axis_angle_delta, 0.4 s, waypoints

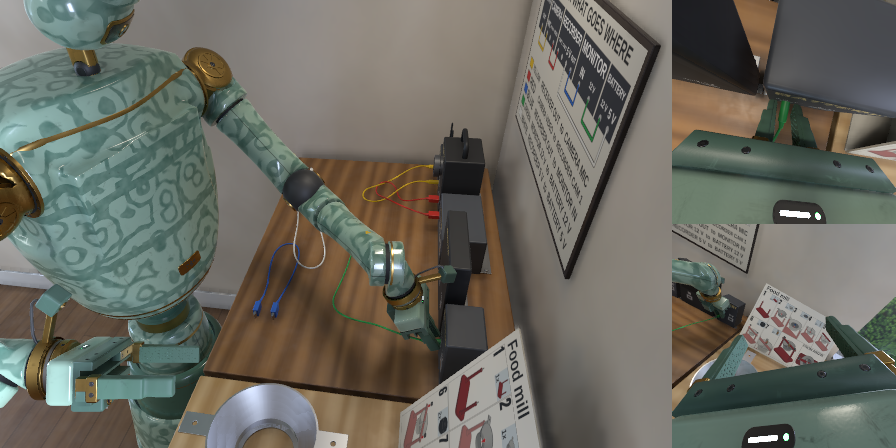R 418 -272 1167, 87 49 -9, 44 -65 62, 110. L 629 115 894, 45 14 -88, 31 -95 1, 21. Base. Camera 744 -469 1632, -38 69 -62, 89 46 -3

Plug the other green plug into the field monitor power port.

right position: -0.1 0.0 0.1; rotation: 0.50 0.87 0.04 0.4
left position: -0.9 -0.5 1.5; rotation: 0.75 0.63 -0.17 0.5; gripper: 2.6
base: 0.0 0.0 0.0
